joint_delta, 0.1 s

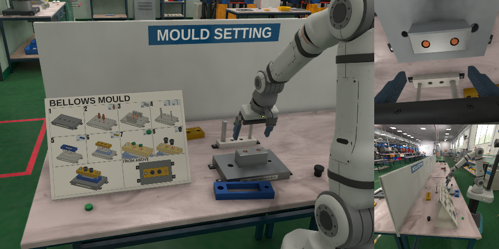R joints 62 9 124 -1 27 2, 277 -416 120, 15 -31 -94, 90 44 0, 104. Torso joints 436. Base. Camera 279 595 622, 19 -88 -43, -97 -22 2

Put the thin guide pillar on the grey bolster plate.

R532546404527550440465 B500500500
